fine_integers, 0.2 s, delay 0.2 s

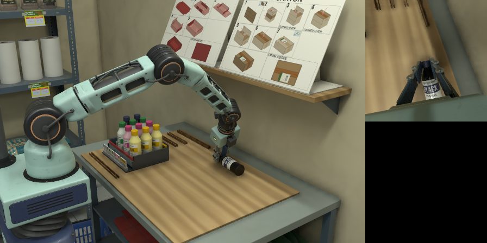R 713 85 44, 25 45 -86, 97 -6 25, 26. Base. Camera -231 -1043 726, 53 78 -34, 83 -56 -1
71270,8526,4445,-20432,-20418,-7751,2611,0,0,0

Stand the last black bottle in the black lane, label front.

68939,8661,5087,-20461,-20398,-7768,0,0,17,1
